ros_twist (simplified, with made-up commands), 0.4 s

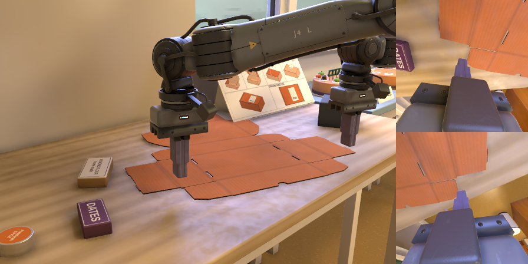R 210 -16 837, 0 0 -100, -92 -39 0, 0. L 590 144 837, 0 1 -100, -92 -39 0, 0. Base. Camera 571 845 1133, -2 -95 -30, -100 2 0

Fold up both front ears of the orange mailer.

right_twist: {linear: {x: -0.001, y: -0.006, z: -0.069}, angular: {x: 0.00, y: 0.00, z: 0.00}}
right_gripper: {position: 0.000}
left_twist: {linear: {x: -0.003, y: -0.004, z: -0.068}, angular: {x: -0.02, y: 0.00, z: 0.00}}
left_gripper: {position: 0.000}
cmd_vel: {linear: {x: 0.000, y: 0.000}, angular: {z: 0.000}}
